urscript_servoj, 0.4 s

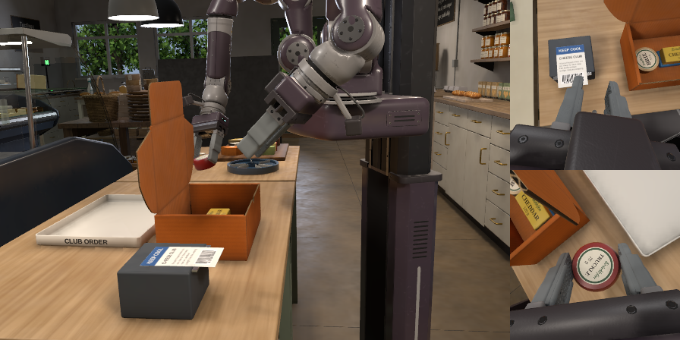R joints 13 1 66 108 98 33 26, 338 -130 133, 27 49 -83, 72 -67 -16, 57. L joints 70 17 22 128 -108 -48 8, 294 377 239, 64 -30 -71, -53 -84 -12, 30. Torso joints 774. Base. Camera 421 1082 351, -18 -96 -21, -98 19 -3
servoj([0.2277, 0.0213, 1.1503, 1.8781, 1.7117, 0.5696, 0.4578]) # right
rq_move(101) # right
servoj([1.2301, 0.2883, 0.3858, 2.2271, -1.8899, -0.8329, 0.1477]) # left
rq_move(173) # left
set_torso([0.774])
set_base([0.000, 0.000, 0.0000])

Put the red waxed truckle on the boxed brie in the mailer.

servoj([-0.0660, -0.0591, 1.2213, 1.9576, 1.9481, 0.6567, 0.2727]) # right
rq_move(106) # right
servoj([1.2298, 0.2923, 0.3898, 2.2246, -1.8845, -0.8310, 0.1406]) # left
set_torso([0.776])
